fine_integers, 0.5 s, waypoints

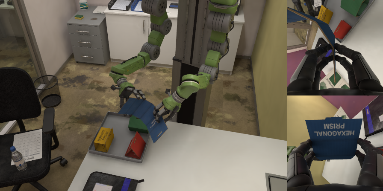R 555 -23 321, 52 83 -21, 36 -43 -83, 113, tips 19 -66 147, 18 64 147, -18 64 147, -18 -65 147. L 531 112 283, 36 -43 -83, -67 49 -55, 0, tips 19 3 146, 18 -10 146, -18 -8 145, -18 5 146. Base. Camera 1363 602 1250, -63 -44 -64, -55 83 -2
55509,-2257,32053,-18536,5,-8035,11332,1890,-6553,14746,1842,6379,14674,-1842,6378,14705,-1842,-6526,14700,53143,11195,28321,-12410,25887,-8617,0,1873,252,14575,1842,-992,14583,-1842,-788,14537,-1842,458,14583,0,0,0

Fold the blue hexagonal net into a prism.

55601,-2130,31956,-18567,10,-8035,9626,1793,-6554,14746,1842,6378,14774,-1842,6374,14806,-1842,-6528,14798,53188,11323,28336,-12411,25903,-8606,0,1871,-1785,13355,1842,2384,12469,-1842,2194,12602,-1842,-2842,12225,9,-4,0
